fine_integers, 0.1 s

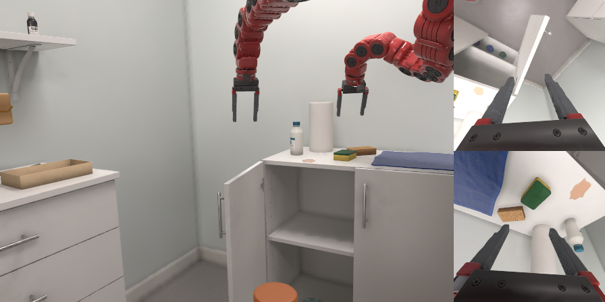R 564 -442 996, 32 -36 -88, 74 67 -1, 80. L 700 15 1007, 21 -12 -97, 62 79 3, 60. Camera -225 914 1104, 74 -65 -16, -66 -75 -4
56397,-44184,99579,10881,24409,-2874,8000,70036,1507,100712,9536,27454,-646,6000

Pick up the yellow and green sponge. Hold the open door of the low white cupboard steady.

57260,-43182,99267,12735,22436,-4074,8000,70560,2742,98551,11551,26048,-1160,6000
